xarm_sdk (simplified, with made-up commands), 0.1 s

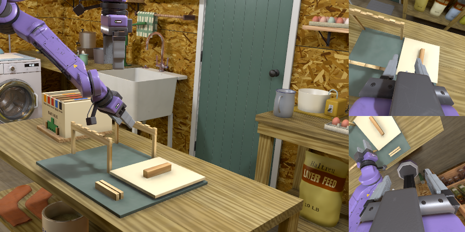R 575 -70 1306, 1 0 -100, 0 -100 0, 94. L 673 155 1070, 64 31 -70, 45 -89 1, 48. Base. Camera 313 -1144 1464, 37 89 -26, 93 -37 5
right.set_servo_cartesian([575.0, -70.1, 1306.0, 179.9, -0.4, 0.0])
right.set_gripper_position(850)
left.set_servo_cartesian([672.9, 155.3, 1070.0, 179.4, -45.2, 27.1])
left.set_gripper_position(431)
base.move(0.0, 0.0, 0.0)

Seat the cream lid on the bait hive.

right.set_servo_cartesian([582.8, -71.3, 1302.1, 180.0, 0.0, 0.0])
left.set_servo_cartesian([679.3, 154.6, 1065.7, 179.8, -44.9, 26.9])
base.move(37.2, -0.6, -2.1)
